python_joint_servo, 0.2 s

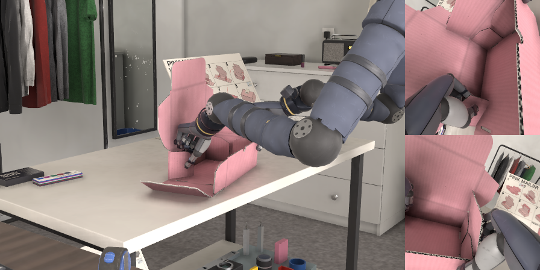R joints 14 23 -53 117 -27 -73 80, 493 -55 79, 43 20 -88, 89 -27 37, 58, tips 14 -4 124, 14 94 126, 6 44 74, -10 41 66, -21 39 59. L joints 24 32 -39 97 36 -44 -22, 580 133 39, 40 6 -91, -57 80 -20, 0, tips 15 -44 121, 16 -55 124, 6 -46 62, -10 -43 56, -22 -42 51. Torso joints 719. Base. Camera -45 1423 413, 40 -89 -21, -91 -41 0
right.servo_j([0.250, 0.394, -0.929, 2.036, -0.464, -1.277, 1.398])
right.gripper.move(0.058)
right.move_thumb(0.014, -0.004, 0.124)
right.move_index(0.014, 0.094, 0.126)
right.move_middle(0.006, 0.044, 0.074)
right.move_ring(-0.010, 0.041, 0.066)
right.move_little(-0.021, 0.039, 0.059)
left.servo_j([0.413, 0.553, -0.673, 1.688, 0.621, -0.767, -0.379])
left.gripper.move(0.000)
left.move_thumb(0.015, -0.044, 0.121)
left.move_index(0.016, -0.055, 0.124)
left.move_middle(0.006, -0.046, 0.062)
left.move_ring(-0.010, -0.043, 0.056)
left.move_little(-0.022, -0.042, 0.051)
torso.move(0.719)
base.move(0.000, 0.000, 0.000)

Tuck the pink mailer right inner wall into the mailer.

right.servo_j([0.260, 0.386, -0.929, 2.018, -0.458, -1.273, 1.392])
right.gripper.move(0.054)
right.move_thumb(0.015, 0.000, 0.125)
right.move_index(0.016, 0.094, 0.126)
right.move_little(-0.022, 0.039, 0.060)
left.servo_j([0.417, 0.545, -0.691, 1.630, 0.645, -0.750, -0.405])
left.move_thumb(0.019, -0.069, 0.108)
left.move_index(0.023, -0.026, 0.108)
left.move_middle(0.006, -0.045, 0.063)
left.move_ring(-0.011, -0.043, 0.056)
torso.move(0.718)
